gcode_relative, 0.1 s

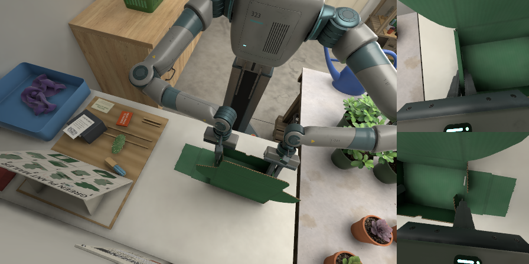R 528 -20 65, 6 7 -100, 0 -100 -7, 0. L 540 225 23, 41 1 -91, 1 -100 0, 10. Base. Camera 929 -10 875, -51 -14 -85, -35 94 5

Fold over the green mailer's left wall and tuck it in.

T1 G91 G1 X2.7 Y-23.5 Z-1.2 A-0.7 B0.6 C0.0 S0.4
T2 G91 G1 X0.0 Y-0.4 Z0.1 A0.0 B0.0 C0.0 S8.8
